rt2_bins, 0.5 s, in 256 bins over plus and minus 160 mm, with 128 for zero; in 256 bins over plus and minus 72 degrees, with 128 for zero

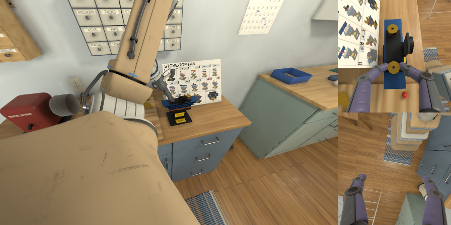R 295 -181 255, 0 0 -100, 0 100 0, 126, tips 0 -74 146, 0 74 147. L 279 531 167, 50 -9 -86, -17 -98 0, 21, tips 0 17 145, 0 -20 146. Base. Head 65 42. Camera 53 77 519, 31 67 -67, 91 -42 0

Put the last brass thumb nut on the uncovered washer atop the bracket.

0 128 128 128 128 128 128 0 128 128 128 128 128 128 128 128 136 128 129 128 239 128 141 132 128 108 135 128 128 128 128 128
